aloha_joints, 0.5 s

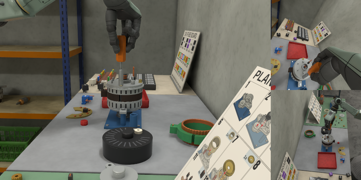R joints 37 19 99 33 -98 -53, 570 -220 256, 0 -1 -100, 89 45 0, 20, tips 20 37 148, 31 78 150, 8 75 149, -13 51 68. Torso joints 817. Base. Camera 237 -950 323, 45 86 -25, 89 -46 2
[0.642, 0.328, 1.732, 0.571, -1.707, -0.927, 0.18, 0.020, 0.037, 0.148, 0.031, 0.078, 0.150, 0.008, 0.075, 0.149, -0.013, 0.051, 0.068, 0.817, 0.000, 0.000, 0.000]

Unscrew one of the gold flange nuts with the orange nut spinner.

[0.654, 0.459, 1.525, 0.692, -1.897, -1.311, 0.21, 0.020, 0.036, 0.148, 0.031, 0.079, 0.150, 0.008, 0.078, 0.149, -0.013, 0.051, 0.068, 0.817, 0.000, 0.000, 0.000]
